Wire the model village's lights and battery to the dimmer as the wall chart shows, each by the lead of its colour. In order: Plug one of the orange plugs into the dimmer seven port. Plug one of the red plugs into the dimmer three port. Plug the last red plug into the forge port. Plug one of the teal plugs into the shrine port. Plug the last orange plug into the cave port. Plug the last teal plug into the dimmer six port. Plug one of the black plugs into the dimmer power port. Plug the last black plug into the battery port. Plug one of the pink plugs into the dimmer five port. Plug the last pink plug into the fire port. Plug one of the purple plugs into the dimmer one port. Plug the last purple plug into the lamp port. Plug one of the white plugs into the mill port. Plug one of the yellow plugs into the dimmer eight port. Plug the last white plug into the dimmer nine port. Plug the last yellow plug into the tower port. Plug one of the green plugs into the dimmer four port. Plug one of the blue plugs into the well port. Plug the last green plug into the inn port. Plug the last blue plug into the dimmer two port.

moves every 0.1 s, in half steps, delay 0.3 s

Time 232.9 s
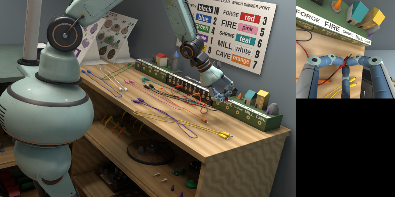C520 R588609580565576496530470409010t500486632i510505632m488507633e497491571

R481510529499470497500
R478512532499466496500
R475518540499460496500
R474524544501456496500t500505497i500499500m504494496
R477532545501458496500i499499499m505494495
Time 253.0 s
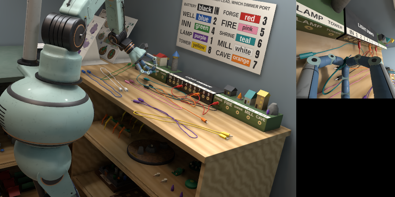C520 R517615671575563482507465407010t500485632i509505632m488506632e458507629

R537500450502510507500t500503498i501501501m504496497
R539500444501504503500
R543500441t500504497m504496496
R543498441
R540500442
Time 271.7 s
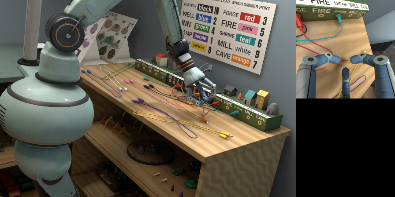C520 R570614577554576464474475407027t500478633i518510633m482511632e494492581

R492534497502526507500
R498536495
R503528492501504503500
R502516494
R501506498500500500500
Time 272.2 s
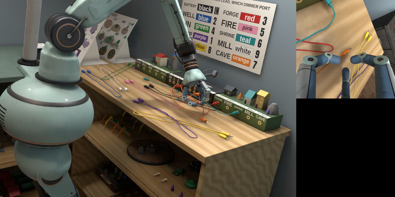C520 R565620578530582451446472421027t500478633i518510633m482511632e498499586

hold
hold
R506504489500504500500
R514510479500508500500
R518516473500510500500
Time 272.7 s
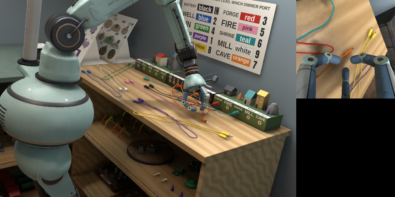C520 R565624577528582450445472422027t500478633i518510633m482511632e500501586

R517520472500510500500
R511522481500508500500
R503524491
R501520496
R501516496
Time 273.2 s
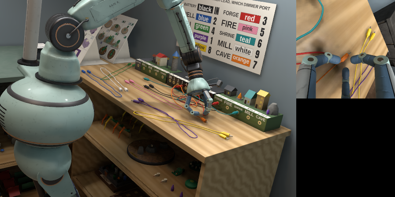C520 R568627572525582449440472426027t500478633i518510633m482511632e504505584

hold
hold
Rt500505501i495497500m504498501
hold
Rm504497500
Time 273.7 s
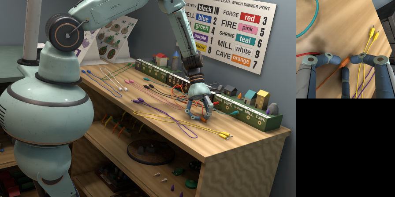C520 R569631570524582448438472426026t500479632i518510633m482511632e506508584

Rt500504500i495497500m504497500
Rt500504500i495497500m504497500
Rt500504500i495497500m504497500
Rt500500499i498499499m501499499
Rt500502498i495497497m504497497
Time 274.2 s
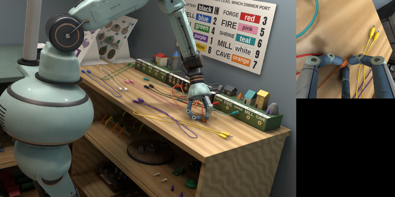C520 R569631570525582449438472426016t500484633i513507633m486509633e506508583

Rt500504497i493496496m506496496
R500498500
R500488500m506496496
R500478500t500505497i495497497
R498472499t500504498i498499499m505496496
R500472500
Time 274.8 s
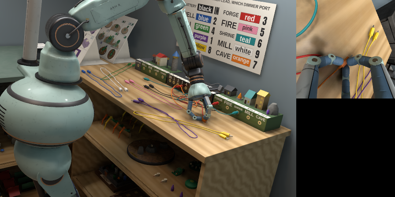C520 R569631570524582448438472426010t500486633i509505632m488508633e506508584

R500476500
R500486500
hold
hold
hold
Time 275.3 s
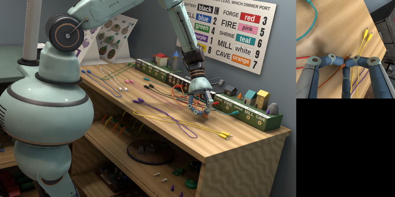C520 R569624570524582448439472426007t500486633i506503630m489508633e503504582

hold
hold
hold
hold
hold
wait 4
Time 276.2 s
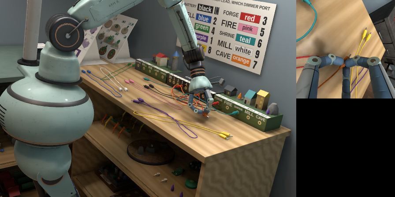C520 R569624570524582448438472426007t500486633i506503630m489508633e503503582

R505486498
R513472494498498499500
R520464492493492495500
R525462490488482491500
R525472490481470487500
R523484489476462483500
R525490490477456481500t500505497i498499499
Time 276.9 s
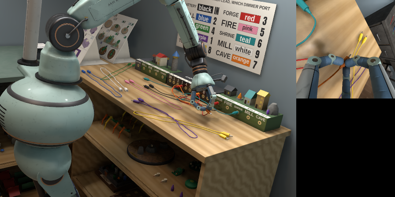C520 R571619569527581447440471425007t500486633i506503630m489508633e502501581

R525492490483456483500m505495496
R524496487488456485500i497498498m506494495
R524496487495458485500
R524496487498460489500
R524496487502460490500t500506496i498499499
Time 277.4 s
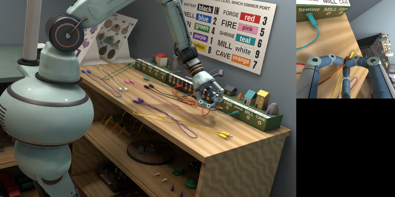C520 R579613566556565448463463414007t500486633i506503630m489508633e500498581

R526498486505462491500
R526498486508464495500
R526500486510464497500
R527500484510464497500
R527500484509464499500
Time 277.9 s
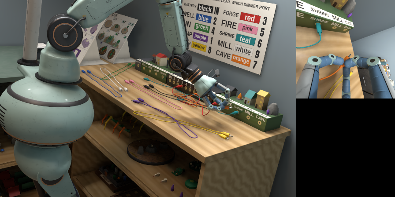C520 R586612563576558470490464407006t500486633i505503629m489508633e502497572

R527500484508466501500
R527504484508466503500
R529504485505464504500
R531506486501464504500
R529506485499464504500i499500500
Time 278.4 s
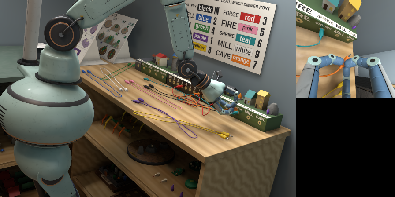C520 R594612560582557503523472407006t500486633i505503629m489509633e505497559

R529506485494462504500
R529506485489464507500
R528510487485464507500
R529512489480464508500t500505497i501501502m503494497
R528516493478468507500
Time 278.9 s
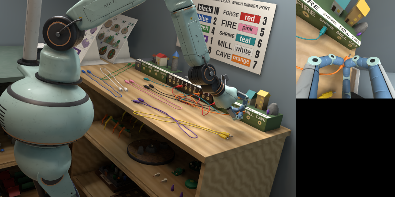C520 R602614557574561529553474420006t500486633i505503629m489509633e508502547

R529520496482476504500m503493496
R530528506489486502500
R528532517494494500500
R522528516498498499500
R515520512i499500500
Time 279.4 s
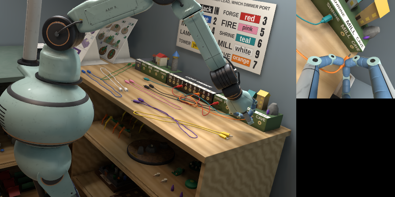C520 R609618555560570538575466444007t500486633i506503631m489509634e513510543

R509510505
Rt500504497i500501500m504495497
Ri500500499m505495496
Ri499499499
hold
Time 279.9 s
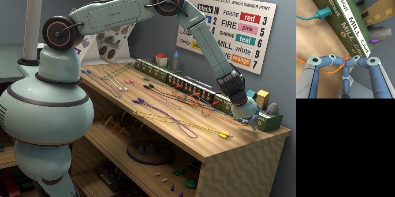C520 R614624558559572538577465447007t500486633i506504631m488508634e516517544

Rt500503498i501500501m503496498
Rm503496497
Ri500500499m504495497
R504500501i500500499m504496497
R511500506501496498500i501500500m503496497
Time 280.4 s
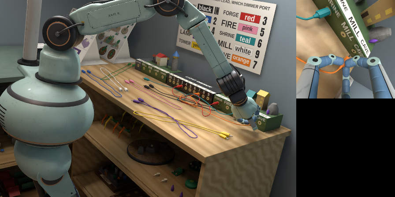C520 R614624558559572538577465447007t500486633i506504630m489508633e516517544

R516500508i501500501
R514502507503498499500
R511500506
R507500505
R503500503502500494500
